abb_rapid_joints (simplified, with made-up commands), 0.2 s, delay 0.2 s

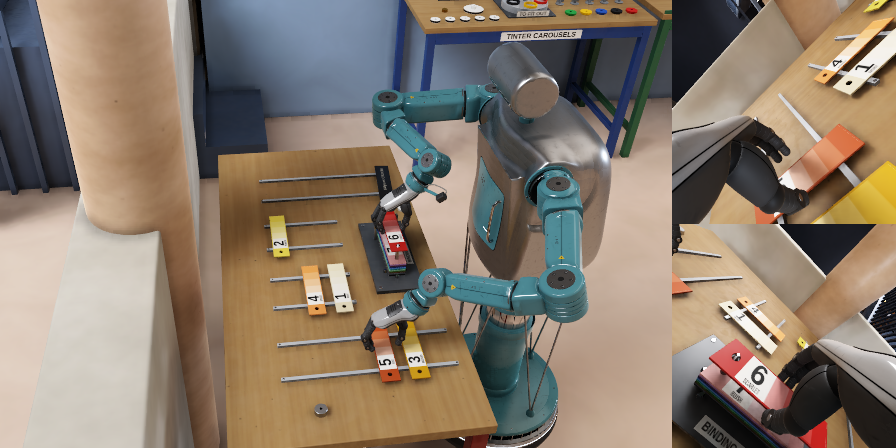R joints 93 14 -95 124 48 -100 107, 400 -2 105, 0 -1 -100, 100 1 0, 40, tips 15 19 124, 21 74 125, 4 74 126. L joints 86 76 -98 115 47 -49 57, 491 358 42, 0 1 -100, -100 0 0, 51, tips 15 -14 125, 21 -80 126, 4 -80 125. Torso joints 297. Base. Camera 822 1532 1333, -13 -78 -61, -99 15 2
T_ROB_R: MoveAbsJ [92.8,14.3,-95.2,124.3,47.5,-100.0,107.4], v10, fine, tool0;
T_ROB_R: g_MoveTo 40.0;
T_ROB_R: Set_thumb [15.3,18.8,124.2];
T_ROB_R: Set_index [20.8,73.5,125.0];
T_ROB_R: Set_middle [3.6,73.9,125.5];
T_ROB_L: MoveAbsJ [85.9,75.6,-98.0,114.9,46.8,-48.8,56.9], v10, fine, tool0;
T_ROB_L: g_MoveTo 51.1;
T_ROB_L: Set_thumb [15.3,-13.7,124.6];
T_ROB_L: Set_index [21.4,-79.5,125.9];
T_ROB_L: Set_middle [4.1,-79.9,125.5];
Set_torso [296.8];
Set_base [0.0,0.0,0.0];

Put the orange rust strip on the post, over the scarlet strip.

T_ROB_R: MoveAbsJ [92.0,14.3,-96.0,124.0,46.4,-99.6,107.6], v20, fine, tool0;
T_ROB_R: g_MoveTo 25.4;
T_ROB_R: Set_thumb [16.3,34.5,121.2];
T_ROB_R: Set_index [21.2,62.7,123.1];
T_ROB_R: Set_middle [3.8,68.3,124.3];
T_ROB_L: g_MoveTo 50.9;
T_ROB_L: Set_thumb [15.3,-13.8,124.6];
T_ROB_L: Set_index [21.4,-79.9,125.9];
T_ROB_L: Set_middle [4.1,-80.3,125.4];
